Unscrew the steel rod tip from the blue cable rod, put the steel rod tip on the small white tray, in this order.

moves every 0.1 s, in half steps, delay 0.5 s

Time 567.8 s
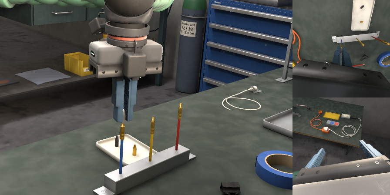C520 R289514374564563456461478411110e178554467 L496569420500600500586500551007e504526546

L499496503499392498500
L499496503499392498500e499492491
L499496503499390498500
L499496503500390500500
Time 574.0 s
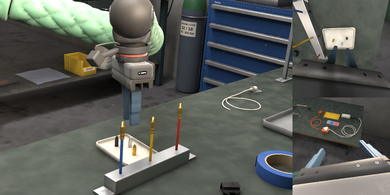C520 R289514374564563456461478411110e178554467 L499584459507600494461509592026e500569582

L481452519477500474500e493514523
L479458520481500476504
L478466518483500480500
L484478512487500487500
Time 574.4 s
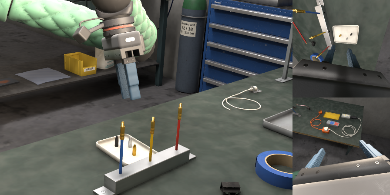C520 R289514374564563456461478411110e178554467 L498571459527594477465532588038e499572585

L492488507494500494500
hold
hold
hold
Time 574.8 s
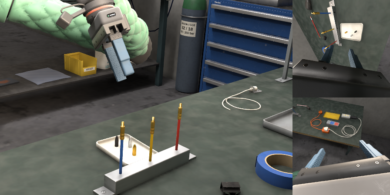C520 R289514374564563456461478411110e178554466 L495562463543582463473551582048e497576591

hold
hold
hold
hold
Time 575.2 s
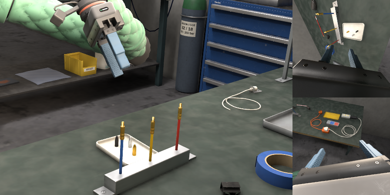C520 R289514374564563456461478411110e178554466 L493561464546579460475555580048e496578593

hold
hold
hold
hold
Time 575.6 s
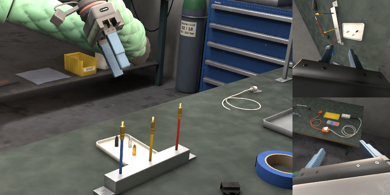C520 R289514374564563456461478411110e178554466 L493560464546579460475555580048e495578593

hold
hold
hold
hold
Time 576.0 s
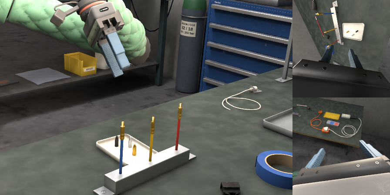C520 R289514374564563456461478411110e178554466 L493560464546579460475555580048e496578593

done
